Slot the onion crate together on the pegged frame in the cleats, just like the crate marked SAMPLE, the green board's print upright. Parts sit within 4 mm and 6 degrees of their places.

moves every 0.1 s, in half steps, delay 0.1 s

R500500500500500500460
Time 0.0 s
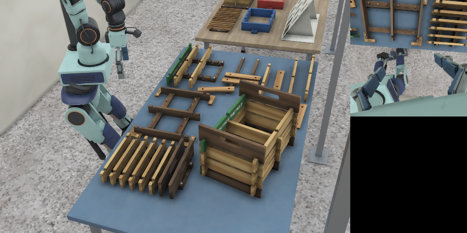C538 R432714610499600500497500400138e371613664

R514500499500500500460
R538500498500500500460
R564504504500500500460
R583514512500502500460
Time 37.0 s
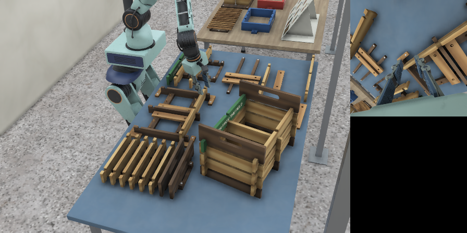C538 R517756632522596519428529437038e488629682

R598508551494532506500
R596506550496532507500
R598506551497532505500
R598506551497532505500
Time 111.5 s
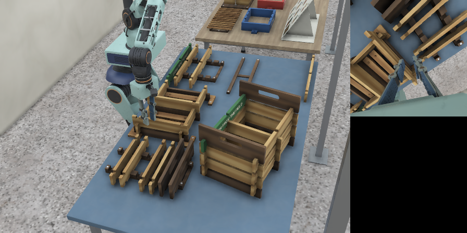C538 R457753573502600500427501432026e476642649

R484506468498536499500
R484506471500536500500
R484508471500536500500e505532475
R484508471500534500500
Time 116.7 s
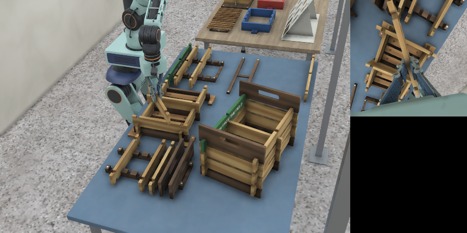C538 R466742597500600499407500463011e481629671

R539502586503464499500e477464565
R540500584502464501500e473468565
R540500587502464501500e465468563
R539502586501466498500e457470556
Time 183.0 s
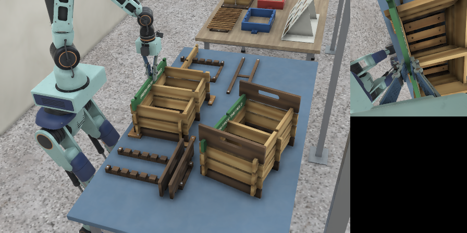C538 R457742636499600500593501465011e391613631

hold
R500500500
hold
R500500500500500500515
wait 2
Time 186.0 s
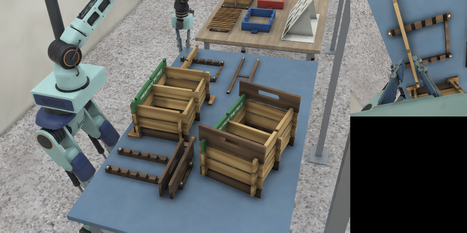C538 R493756723499600499593501464026e427654676

R513536526
hold
R503498499
R501498498501500498500
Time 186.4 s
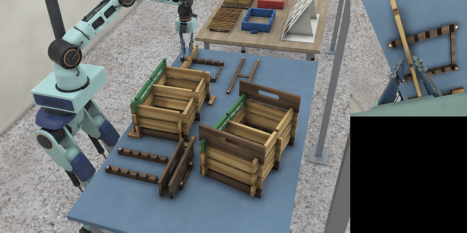C538 R496764730499600500593501464026e431664680

hold
R500500500
R500504500
R502528501
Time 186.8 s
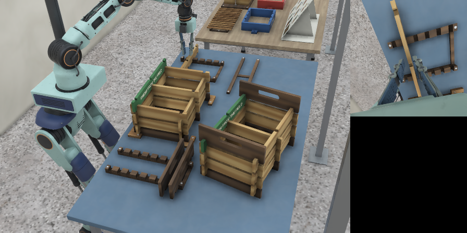C538 R496764730500600500593500464026e430663680

R502554501
R502556501
R500540500
R500520500
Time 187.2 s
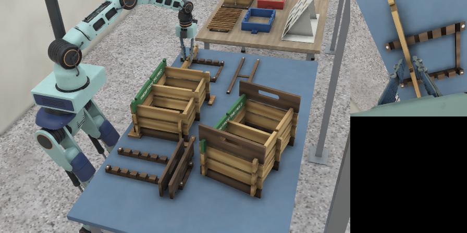C538 R497773730500600500593500464026e432668681

hold
hold
hold
R500500500500500500474
hold
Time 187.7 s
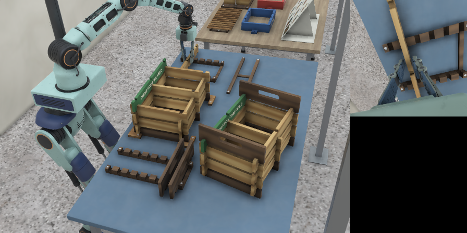C538 R497776730500600500593500464026e432669682

hold
hold
hold
hold
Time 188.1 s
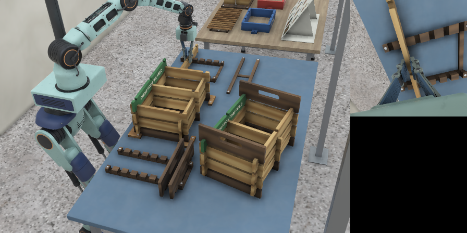C538 R497776730500600500593500464011e432669682

R500486500
R500464500
R499438493
R499418481e482450487
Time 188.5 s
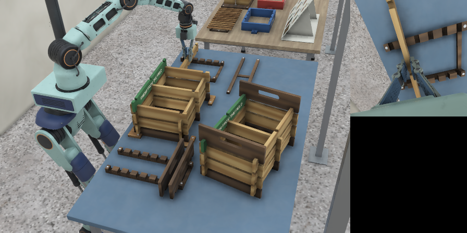C538 R497772730500600500593500464011e432667681

R502408469
R502404460
R503406454
R502406451
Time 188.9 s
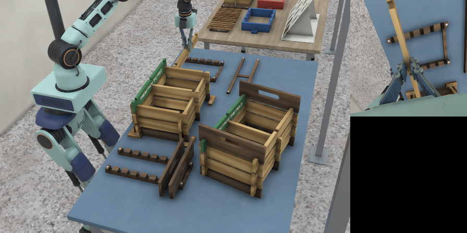C538 R497753724500600501593500464011e428655676

R502406451
R501404453
R501406453
R501406453
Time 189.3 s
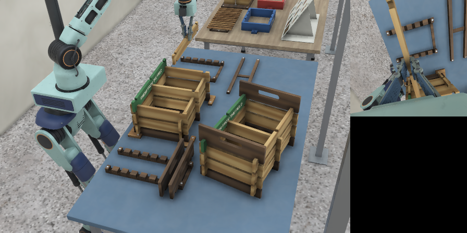C538 R498732714500600501593500464011e424643668

R503414446
R503424433
R503444417
R506468404e482470462
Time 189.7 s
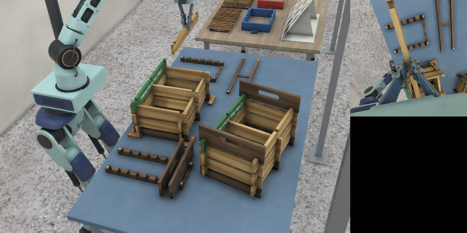C538 R498713701500600501593500465011e420635660

R507486398
R505496397
R504498395497502501500
R504496395
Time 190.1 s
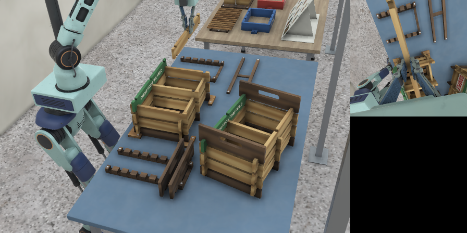C538 R500709679500600501594500465011e417628650

R506498396
R507500394
R506510396
R506522400
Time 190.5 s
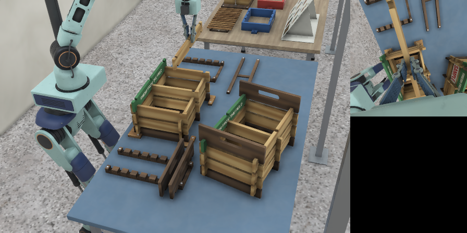C538 R501708656500600500593500464011e415625641

R506538404
R504552411
R504560415e519508483
R503562417e522512485
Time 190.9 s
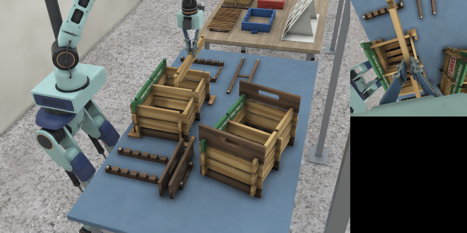C538 R503716635500600500593500464011e417624635

R504564429
R502570451
R500556475
R499526493
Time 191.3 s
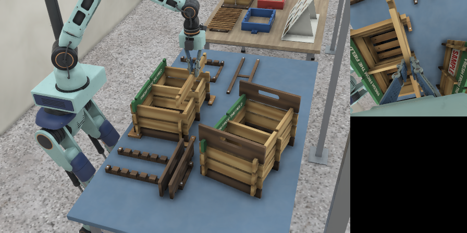C538 R503731620500600501593500464011e422628631

hold
hold
hold
R502500501501498503500
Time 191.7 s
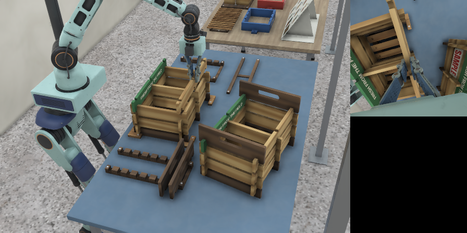C538 R503735619500600500593500464011e423628631

R503504504
R503514504
R499522502
R500522500
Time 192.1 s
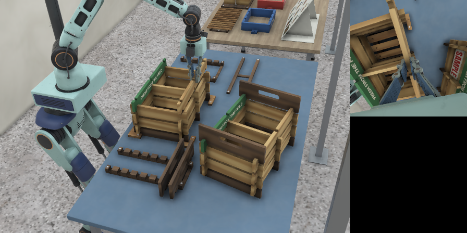C538 R504736619499600501594501465011e425630631

R500520500
R500518500
R500516500
R500510500
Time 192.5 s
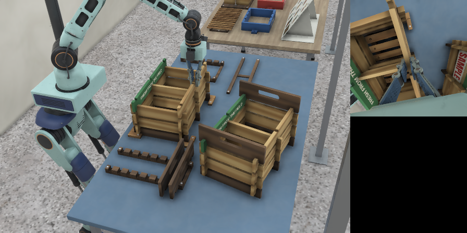C538 R504741619499600501593501464011e426631631

hold
hold
R500500500
R500500500500500500515
hold
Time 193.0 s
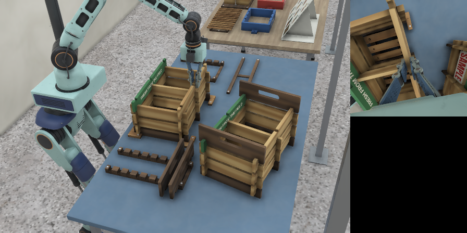C538 R504742619499600501593501464011e427631631

hold
hold
R500496500
R500476500
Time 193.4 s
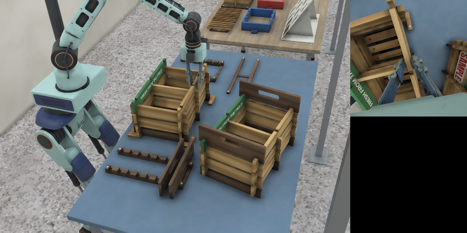C538 R504742619499600501593501464026e427631631

R497452496
R493438475
R489436450
R485458420
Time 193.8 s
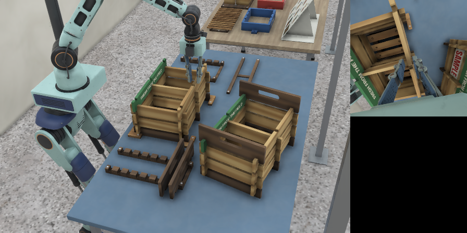C538 R503733617500600501594501465026e423628630

R482482402
R479496391e500500468
R479498391
R479500394
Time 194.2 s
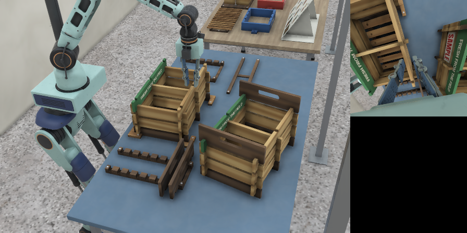C538 R499727597500600501594501465026e421627622

R479502391
R479508394497500501500
R479516394
R480524397
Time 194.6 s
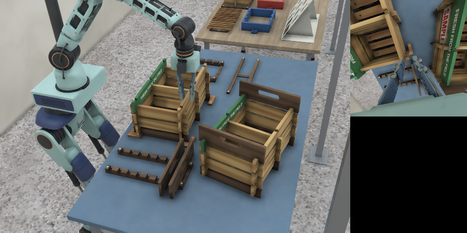C538 R495728573499600501594501465026e422628613

R480532397
R481536400e521530454
R479540399
R482544402
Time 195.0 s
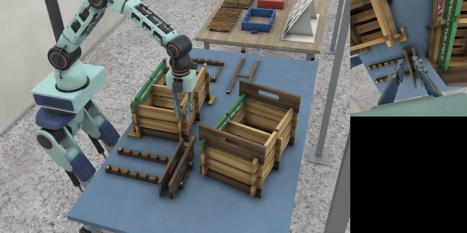C538 R491735550499600501594501465026e426634602

R481548404
R481550407
R482554410
R488564431
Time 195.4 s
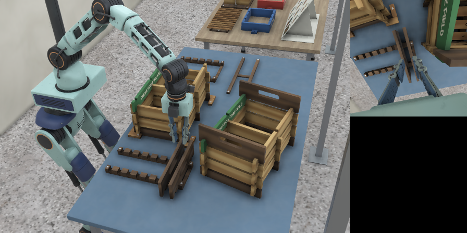C538 R486745529499600501593501464026e430644588

R492568457
R496542482
hold
hold
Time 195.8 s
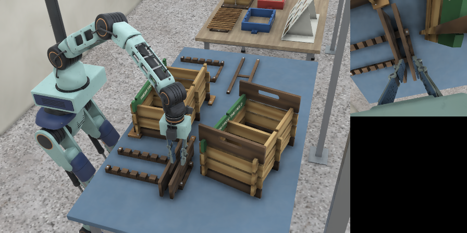C538 R484758518500600501593501464026e432653580

hold
R502524501497500501500
R502548501e515520502
R502550501e514522499
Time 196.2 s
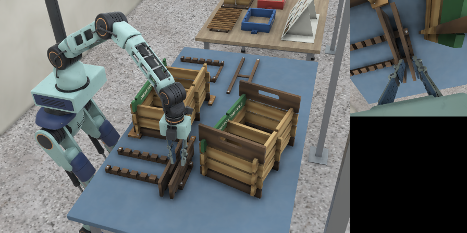C538 R485759518500600500593500464026e433653580

R500534500e509516496
R500518500
hold
hold
